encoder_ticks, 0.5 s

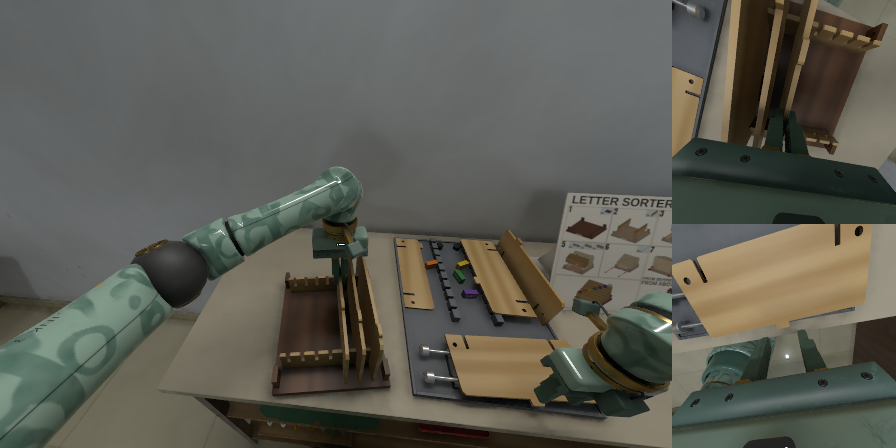R joints 108 94 -121 138 -134 91 -157, 293 -372 872, 0 0 -100, -5 -100 0, 38. L joints 81 3 -71 69 123 -130 -67, 504 -8 912, -18 -1 -98, -6 100 0, 5. Torso joints 294. Base. Head 0 39. Camera 170 0 1340, 78 0 -63, 0 -100 0
3273,3116,676,3621,526,3080,260,38,2966,2081,1242,2829,3444,564,1291,5,294,0,0,2048,2049,2492

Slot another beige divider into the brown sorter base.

3273,3116,676,3621,526,3080,260,38,2966,2079,1242,2824,3444,563,1289,20,294,0,0,2048,2049,2492
